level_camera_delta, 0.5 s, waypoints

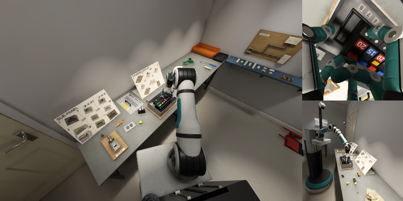R 168 806 726, -2 100 0, -88 -2 -48, 55, tips 0 -61 147, 52 -17 147, -12 -17 93, -15 20 147, -23 -8 147. Base. Camera 921, 0 77 64, 100 0 0

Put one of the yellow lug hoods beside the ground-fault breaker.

R479458478500516500499t500500500i500500500m500500500r500500500l500500500
